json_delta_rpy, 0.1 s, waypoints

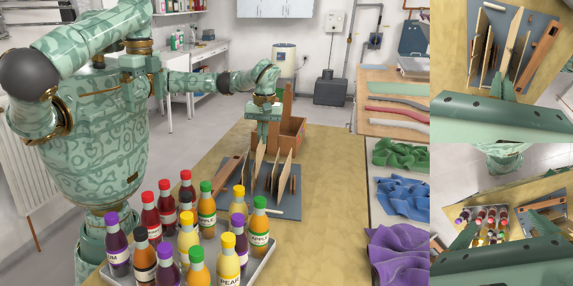R 333 -103 1207, 0 0 -100, 0 100 0, 110. L 576 152 1032, 0 0 -100, -99 -16 0, 3. Base. Camera 826 -724 1440, -39 82 -42, 91 42 -2

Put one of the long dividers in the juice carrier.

{"right": {"position": {"x": 0.0, "y": 0.4, "z": -0.1}}, "left": {"position": {"x": -6.7, "y": 12.2, "z": 27.9}, "rotation": {"roll": 0.2, "pitch": 0.4, "yaw": 0.3}, "grip": 0.00}}
